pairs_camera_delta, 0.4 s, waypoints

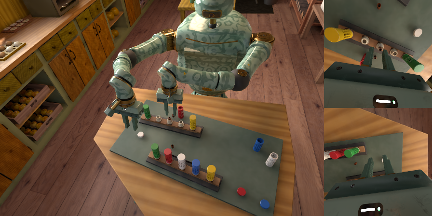R -126 73 811, 4 78 62, -93 -20 32, 28. L 42 22 924, 7 78 62, -98 -8 21, 25. Base. Camera 808, -11 -67 -74

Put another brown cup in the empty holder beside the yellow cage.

R: position x=+45 y=-22 z=+40 rotation rx=+3.4 ry=+6.0 rz=+4.7 | L: position x=+72 y=-11 z=-62 rotation rx=+0.2 ry=+3.1 rz=+2.9 grip=+19 | base forward=+0 left=+0 turn_left=+0.0
